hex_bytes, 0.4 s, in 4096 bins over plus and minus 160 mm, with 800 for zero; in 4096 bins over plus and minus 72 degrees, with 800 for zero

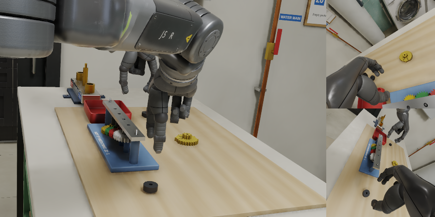R 15 240 648, 0 100 -1, -8 1 100, 49, tips 15 15 124, 24 79 125, 7 79 125, -10 40 66, -22 39 60. L -40 232 963, 0 100 -1, -84 0 -55, 48, tips 15 -15 125, 24 -78 126, 6 -78 125, -10 -40 66, -22 -39 60. Base. Camera 355, 3 28 96, 99 -10 0

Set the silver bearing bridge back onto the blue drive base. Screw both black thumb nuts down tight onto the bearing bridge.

7FB8428468017F63AC7DE8008008008008008008008008008008008008008008004D94D58378007EF70D809800800800800800800800800800800800800800800800800800800
